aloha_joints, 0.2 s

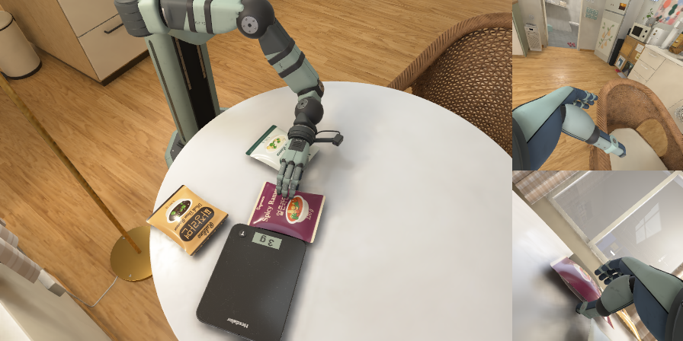R joints 98 -23 -6 65 75 -13 61, 595 -308 766, 21 -63 -75, 23 -71 67, 58, tips 13 5 105, 18 76 105, 3 75 105, -10 75 102. L joints 161 -8 -28 135 -4 25 97, 492 378 944, 84 -19 -51, -8 -97 23, 81, tips 13 10 103, 18 -89 104, 3 -89 105, -11 -90 102. Torso joints 572. Camera 846 -689 1449, -41 44 -80, 79 61 -7
[2.807, -0.140, -0.496, 2.353, -0.071, 0.443, 1.685, 1.00, 0.013, 0.010, 0.103, 0.018, -0.089, 0.104, 0.003, -0.089, 0.105, -0.011, -0.090, 0.102, 1.702, -0.401, -0.099, 1.138, 1.306, -0.235, 1.058, 0.72, 0.013, 0.005, 0.105, 0.018, 0.076, 0.105, 0.003, 0.075, 0.105, -0.010, 0.075, 0.102, 0.572]

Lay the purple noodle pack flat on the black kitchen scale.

[2.806, -0.141, -0.495, 2.352, -0.070, 0.442, 1.687, 1.00, 0.013, 0.010, 0.103, 0.018, -0.089, 0.104, 0.003, -0.089, 0.105, -0.011, -0.090, 0.102, 1.661, -0.376, -0.142, 1.096, 1.299, -0.214, 1.051, 0.58, 0.013, 0.012, 0.105, 0.018, 0.072, 0.106, 0.003, 0.073, 0.105, -0.010, 0.073, 0.102, 0.572]
